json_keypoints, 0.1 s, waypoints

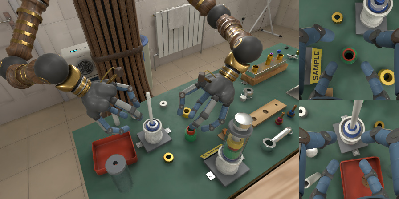R 701 -61 141, 11 60 -79, 65 -65 -40, 69, tips 0 -44 179, 44 0 179, 0 44 179, -44 0 179. L 767 148 102, 12 -66 -74, -61 -64 48, 79, tips 0 49 179, 50 0 179, 0 -50 179, -50 0 179. Base. Camera 1146 -83 601, -73 16 -67, 30 95 -10
{"right": {"points": [688.0, -132.4, 236.7, 672.5, -31.8, 159.2, 730.0, -89.5, 123.7], "thumb": [0.0, -44.1, 178.7], "index": [43.8, -0.2, 178.6], "middle": [-0.1, 44.4, 178.6], "ring": [-44.5, 0.0, 178.6]}, "left": {"points": [753.4, 227.8, 190.3, 737.2, 116.4, 125.4, 797.5, 179.7, 78.0], "thumb": [0.0, 49.5, 178.9], "index": [49.9, 0.3, 178.6], "middle": [0.2, -49.6, 178.6], "ring": [-50.0, 0.2, 178.8]}, "base": [0.0, 0.0, 0.000]}

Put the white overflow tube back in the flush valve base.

{"right": {"points": [659.5, -137.3, 261.6, 623.1, -67.9, 160.5, 698.0, -111.5, 142.4], "thumb": [0.0, -44.2, 178.8], "index": [44.6, -0.2, 178.7], "middle": [-0.2, 45.4, 178.6], "ring": [-44.2, -0.2, 178.7]}, "left": {"points": [753.8, 228.4, 189.4, 737.8, 117.2, 124.4, 797.6, 180.1, 77.2], "thumb": [0.0, 49.2, 178.9], "index": [50.6, 0.3, 178.6], "middle": [-0.2, -49.4, 178.7], "ring": [-49.9, 0.3, 178.9]}, "base": [0.0, -0.1, -0.001]}
